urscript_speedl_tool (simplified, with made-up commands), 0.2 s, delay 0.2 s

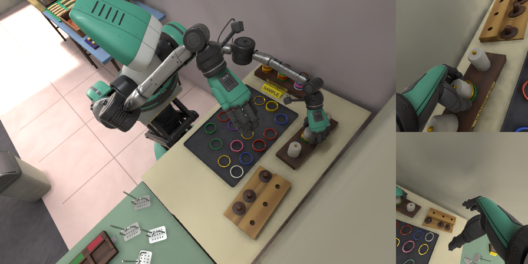R 11 514 355, 0 100 0, 62 0 -79, 96, tips 15 -12 123, 21 106 124, 4 106 125, -13 107 122, -28 104 102. L 301 922 477, 0 100 1, -16 -1 99, 54, tips 15 -10 124, 21 -80 126, 4 -79 125, -12 -74 121, -27 -75 109. Base. Camera 985, -17 85 50, 98 20 0

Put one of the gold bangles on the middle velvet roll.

right: speedl(in_tool([0.000, 0.000, 0.000, 0.00, 0.00, 0.00]), a=5)
right: rq_move(0)
right: set_thumb([0.000, 0.000, 0.000])
right: set_index([0.000, 0.000, 0.000])
right: set_middle([0.000, 0.000, 0.000])
right: set_ring([0.000, 0.000, 0.000])
right: set_little([0.000, 0.000, 0.000])
left: speedl(in_tool([-0.002, 0.000, 0.003, 0.00, 0.00, 0.00]), a=5)
left: rq_move(151)
left: set_thumb([0.000, 0.000, 0.000])
left: set_index([0.000, 0.000, 0.000])
left: set_middle([0.000, 0.000, 0.000])
left: set_ring([0.000, 0.000, 0.000])
left: set_little([0.000, 0.000, 0.000])
set_base([0.000, 0.000, 0.00])
